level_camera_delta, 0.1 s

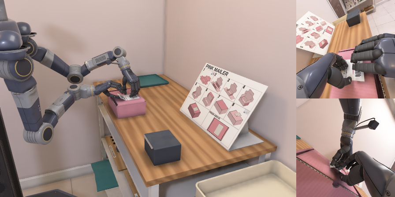R -158 464 1205, 79 60 14, 56 -80 21, 22, tips 16 28 125, 21 65 125, 4 65 126, -13 65 122, -28 67 109. L -112 476 1239, -12 99 -1, -75 -8 66, 31, tips 15 -23 125, 21 -71 125, 4 -68 124, -13 -71 122, -27 -73 109. Base. Camera 1419, 0 38 93, 100 0 0

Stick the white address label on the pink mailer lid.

R497498501500500500499t497502499i500500500m500500500r500500500l500500500 L498510501500500503506t500500500i500500500m499486505r500499500l500500500 B500500500
